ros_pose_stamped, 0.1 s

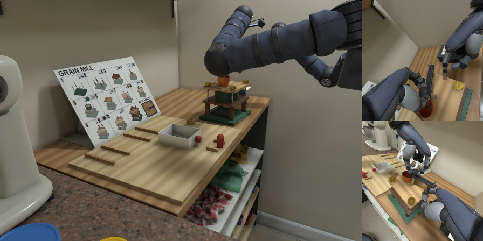R 530 -71 1094, -22 26 -94, 77 64 0, 0, tips 32 78 95, 29 110 121, 5 40 64, -10 37 59, -22 37 54. L 569 65 1135, 0 0 -100, -94 33 0, 20, tips 17 -31 123, 24 -64 125, 6 -68 125, -10 -40 61, -21 -40 56. Camera -155 956 1308, 71 -61 -35, -65 -76 -1
right_pose: {position: {x: 0.5302, y: -0.0712, z: 1.0940}, orientation: {x: -0.417, y: -0.892, z: -0.074, w: 0.157}}
right_gripper: {position: 0.0000}
right_thumb: {thumb_x: 0.0325, thumb_y: 0.0784, thumb_z: 0.0948}
right_index: {index_x: 0.0290, index_y: 0.1099, index_z: 0.1214}
right_middle: {middle_x: 0.0053, middle_y: 0.0401, middle_z: 0.0637}
right_ring: {ring_x: -0.0100, ring_y: 0.0372, ring_z: 0.0590}
right_little: {little_x: -0.0222, little_y: 0.0372, little_z: 0.0544}
left_pose: {position: {x: 0.5688, y: 0.0648, z: 1.1354}, orientation: {x: -0.577, y: 0.816, z: 0.002, w: 0.001}}
left_gripper: {position: 0.0200}
left_thumb: {thumb_x: 0.0165, thumb_y: -0.0309, thumb_z: 0.1231}
left_index: {index_x: 0.0238, index_y: -0.0636, index_z: 0.1245}
left_middle: {middle_x: 0.0056, middle_y: -0.0681, middle_z: 0.1250}
left_ring: {ring_x: -0.0098, ring_y: -0.0401, ring_z: 0.0614}
left_little: {little_x: -0.0208, little_y: -0.0399, little_z: 0.0556}

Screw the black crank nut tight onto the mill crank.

right_pose: {position: {x: 0.5298, y: -0.0699, z: 1.0942}, orientation: {x: -0.417, y: -0.892, z: -0.073, w: 0.156}}
right_thumb: {thumb_x: 0.0333, thumb_y: 0.0779, thumb_z: 0.0945}
right_index: {index_x: 0.0289, index_y: 0.1101, index_z: 0.1214}
right_middle: {middle_x: 0.0053, middle_y: 0.0398, middle_z: 0.0639}
right_ring: {ring_x: -0.0101, ring_y: 0.0372, ring_z: 0.0589}
right_little: {little_x: -0.0220, little_y: 0.0372, little_z: 0.0542}
left_pose: {position: {x: 0.5689, y: 0.0664, z: 1.1362}, orientation: {x: -0.367, y: 0.930, z: 0.002, w: 0.001}}
left_gripper: {position: 0.0050}
left_thumb: {thumb_x: 0.0178, thumb_y: -0.0489, thumb_z: 0.1168}
left_index: {index_x: 0.0226, index_y: -0.0560, index_z: 0.1221}
left_middle: {middle_x: 0.0054, middle_y: -0.0562, middle_z: 0.1211}
left_ring: {ring_x: -0.0098, ring_y: -0.0402, ring_z: 0.0584}
left_little: {little_x: -0.0211, little_y: -0.0396, little_z: 0.0545}
